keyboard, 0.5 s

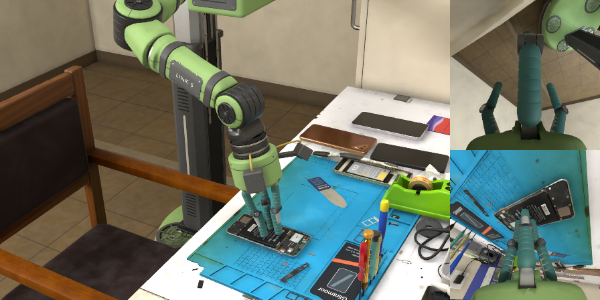R 58 632 864, 21 97 -14, -81 25 53, 16. L 391 450 1792, 0 100 0, -51 0 -86, 102. Camera 658, -2 48 88, 100 4 0

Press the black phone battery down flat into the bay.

R> f13
